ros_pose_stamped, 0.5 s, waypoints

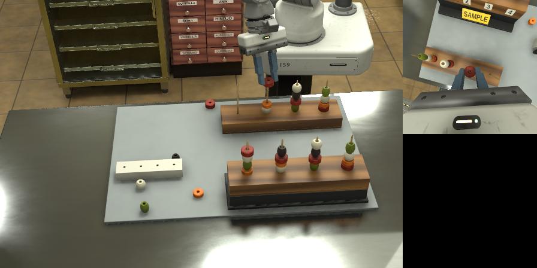R 420 -102 1049, 35 16 -92, 43 -90 1, 25. Camera 1651 -162 1930, -75 -7 -65, -6 100 -4
pose: {position: {x: 0.4200, y: -0.1022, z: 1.0489}, orientation: {x: -0.956, y: -0.217, z: -0.192, w: 0.040}}
gripper: {position: 0.0251}

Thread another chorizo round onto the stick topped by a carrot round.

pose: {position: {x: 0.4204, y: -0.1040, z: 1.0058}, orientation: {x: -0.957, y: -0.216, z: -0.189, w: 0.041}}
gripper: {position: 0.0172}
